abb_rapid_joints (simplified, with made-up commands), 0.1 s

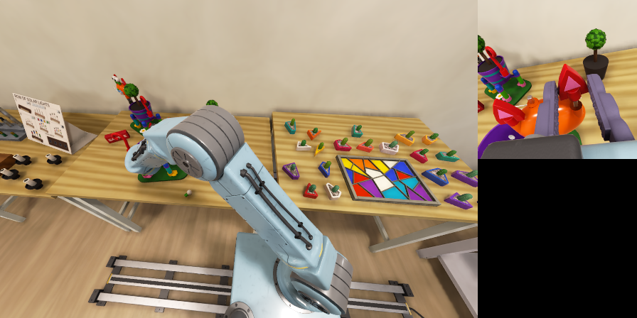R joints -62 41 5 92 -131 81 111, 480 519 299, 99 6 -9, 6 -100 0, 30. Torso joints 513. Base. Camera 16 192 695, 63 6 -78, 10 -100 0
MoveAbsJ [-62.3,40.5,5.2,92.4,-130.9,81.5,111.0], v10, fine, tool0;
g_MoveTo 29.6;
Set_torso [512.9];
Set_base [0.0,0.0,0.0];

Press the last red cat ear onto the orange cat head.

MoveAbsJ [-61.8,41.2,6.0,91.7,-129.8,81.9,112.9], v60, fine, tool0;
g_MoveTo 20.0;
